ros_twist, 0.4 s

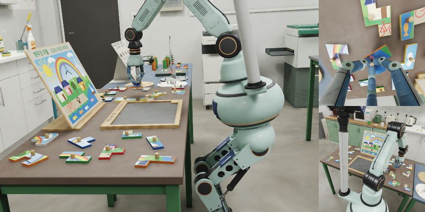R 438 -131 70, 1 0 -100, 64 77 0, 6, tips 0 -11 146, 10 6 146, -10 6 146. Base. Camera 142 1630 402, 10 -96 -26, -99 -9 -6

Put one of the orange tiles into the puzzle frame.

twist: {linear: {x: -0.139, y: 0.201, z: 0.003}, angular: {x: 0.03, y: 0.00, z: -1.35}}
gripper: {position: 0.000}
thumb: {thumb_x: 0.000, thumb_y: 0.000, thumb_z: 0.000}
index: {index_x: 0.000, index_y: 0.000, index_z: 0.000}
middle: {middle_x: 0.000, middle_y: 0.000, middle_z: 0.000}
cmd_vel: {linear: {x: 0.000, y: 0.000}, angular: {z: 0.000}}
